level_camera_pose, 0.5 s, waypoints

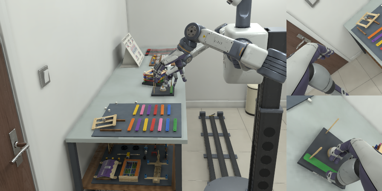R 161 700 1958, 0 100 -2, -100 0 9, 24, tips 15 28 124, 24 66 125, 7 66 125, -10 41 65, -21 39 59. L 95 394 1173, 0 100 0, 98 0 -20, 96, tips 15 12 123, 21 -106 124, 4 -106 125, -13 -107 122, -28 -104 102. Base. Camera 761, -2 37 93, 100 6 0
R540675739500600498400500509024t500500500i500500500m500500500r500500500l500500500 L524598543500600500598500480096t500500500i500500500m500500500r500500500l500500500 B500500500

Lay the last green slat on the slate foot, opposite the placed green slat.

R540655726500600498400500509024r500500501l500500501
